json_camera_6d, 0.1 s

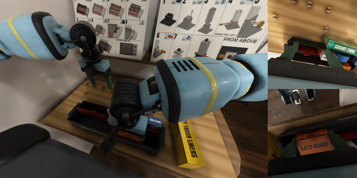R -18 172 344, -1 72 70, -96 -21 21, 92. L -157 -24 430, 0 72 70, 95 21 -22, 82. Base. Camera 479, 0 -72 -70
{"right": {"position": [-0.018, 0.172, 0.344], "rotation": [-0.295, 0.665, -0.686, -0.955, -0.211, 0.206], "gripper": 0.092}, "left": {"position": [-0.157, -0.024, 0.430], "rotation": [0.301, -0.666, 0.682, 0.954, 0.211, -0.215], "gripper": 0.082}, "base": [0.000, 0.000, 0.000]}

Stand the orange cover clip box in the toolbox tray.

{"right": {"position": [-0.018, 0.183, 0.354], "rotation": [-0.296, 0.665, -0.685, -0.955, -0.212, 0.206], "gripper": 0.082}, "left": {"position": [-0.157, -0.024, 0.430], "rotation": [0.301, -0.666, 0.683, 0.954, 0.211, -0.215], "gripper": 0.082}, "base": [0.000, 0.000, 0.000]}
